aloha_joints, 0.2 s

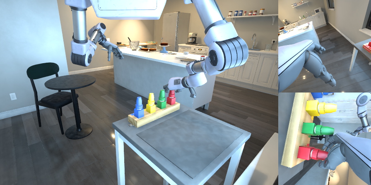R joints -42 20 118 80 -35 -141, 265 -216 982, 79 4 -61, -1 100 5, 41, tips 15 19 124, 23 75 125, 5 75 125, -11 40 65, -27 38 59. L joints 9 12 114 48 -95 -16, 460 194 1146, -18 -26 -95, -77 64 -3, 96, tips 15 12 123, 26 -105 124, 5 -106 125, -16 -106 122, -40 -102 103. Torso joints 713. Base. Camera -713 -117 1347, 92 11 -37, 12 -99 1
[0.165, 0.210, 1.993, 0.846, -1.655, -0.284, 1.00, 0.015, 0.012, 0.123, 0.026, -0.105, 0.124, 0.005, -0.106, 0.125, -0.016, -0.106, 0.122, -0.040, -0.102, 0.103, -0.734, 0.341, 2.051, 1.388, -0.615, -2.455, 0.43, 0.015, 0.019, 0.124, 0.023, 0.075, 0.125, 0.005, 0.075, 0.125, -0.011, 0.040, 0.065, -0.027, 0.038, 0.059, 0.713, 0.000, 0.000, 0.000]

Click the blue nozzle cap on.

[0.165, 0.210, 1.994, 0.846, -1.655, -0.284, 1.00, 0.015, 0.012, 0.123, 0.026, -0.105, 0.124, 0.005, -0.106, 0.125, -0.016, -0.106, 0.122, -0.040, -0.102, 0.103, -0.740, 0.343, 2.060, 1.384, -0.613, -2.450, 0.42, 0.015, 0.019, 0.124, 0.023, 0.075, 0.125, 0.005, 0.075, 0.125, -0.011, 0.040, 0.066, -0.027, 0.038, 0.059, 0.713, 0.000, 0.000, 0.000]
